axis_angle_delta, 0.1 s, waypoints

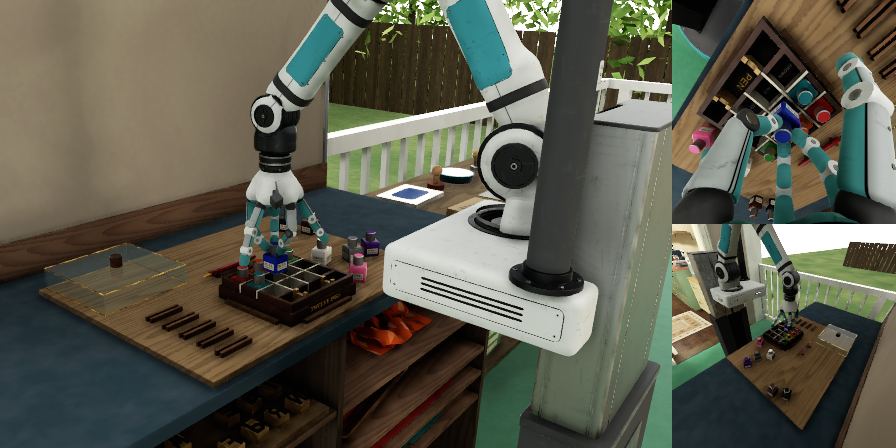R 495 82 121, 0 0 -100, 99 -17 0, 17, tips 0 -17 146, 90 -29 144, 9 13 147, -10 14 147, -98 -32 142. Base. Camera -302 942 560, 57 -76 -32, -79 -61 4

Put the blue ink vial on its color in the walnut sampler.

position: 0.1 0.1 -1.0; rotation: 0.33 -0.30 0.89 0.8; gripper: 0.3; thumb: 0.0 0.6 -0.3; index: 0.1 0.0 0.0; middle: -0.4 -0.5 -0.3; ring: 0.4 -0.6 -0.3; little: -0.3 -0.1 -0.3
base: 0.0 0.0 0.0
